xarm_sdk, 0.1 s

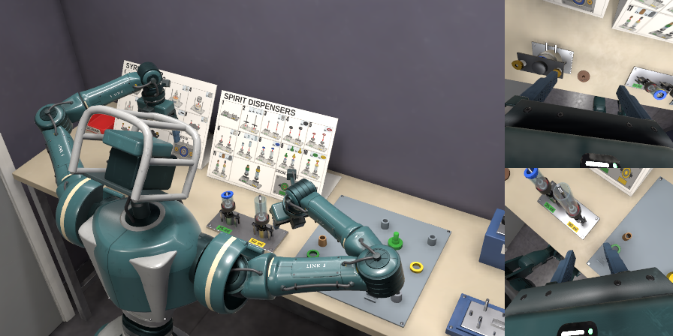R 364 -172 1053, 31 39 -87, 78 -62 -1, 53. L 467 333 1121, 0 0 -100, 0 -100 0, 110. Base. Camera -631 -781 2175, 64 45 -62, 53 -85 -7
right.set_servo_cartesian([364.5, -171.9, 1053.1, -179.7, -30.0, 51.4])
right.set_gripper_position(410)
left.set_servo_cartesian([467.0, 333.4, 1121.0, 179.9, 0.0, 0.1])
left.set_gripper_position(850)
base.move(0.0, 0.0, 0.0)

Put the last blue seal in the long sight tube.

right.set_servo_cartesian([361.8, -211.1, 1017.1, -179.7, -30.0, 58.4])
left.set_servo_cartesian([466.9, 333.3, 1121.4, 180.0, 0.0, 0.1])
